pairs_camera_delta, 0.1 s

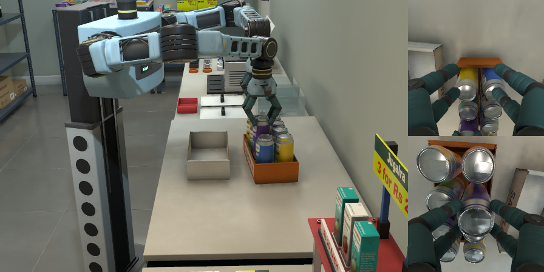R 176 -50 1573, 3 93 36, -99 7 -10, 33, tips 20 -24 130, 19 25 131, -19 24 131, -19 -24 130. L 182 -136 1732, 3 93 36, 100 -5 5, 44, tips 19 31 131, 19 -30 131, -19 -30 131, -19 31 131. Base. Camera 699, -3 -93 -36

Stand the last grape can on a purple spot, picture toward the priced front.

R: position x=+0 y=+32 z=+13 rotation rx=+0.0 ry=-0.5 rz=-0.1 grip=-15 thumb thumb_x=-1 thumb_y=+15 thumb_z=-5 index index_x=+0 index_y=-25 index_z=-9 middle middle_x=+0 middle_y=-23 middle_z=-9 ring ring_x=+0 ring_y=+23 ring_z=-8 | L: position x=+0 y=+0 z=+0 grip=-1 thumb thumb_x=+0 thumb_y=+0 thumb_z=+0 index index_x=+0 index_y=+0 index_z=+0 middle middle_x=+0 middle_y=+0 middle_z=+0 ring ring_x=+0 ring_y=+0 ring_z=+0
